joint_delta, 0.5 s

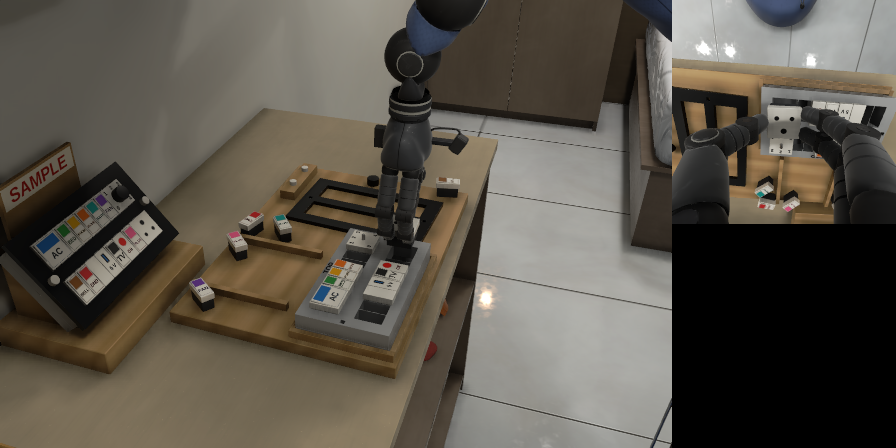R joints 127 24 -112 115 -71 28 97, 655 -38 124, 1 0 -100, 15 99 0, 40, tips 0 -32 177, 15 31 178, -15 31 178. Torso joints 466. Base. Camera 587 876 697, 16 -83 -54, -98 -18 -1

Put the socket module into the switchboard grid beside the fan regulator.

R488501499503503494511485t500509498i500493498m500494499 B500500500
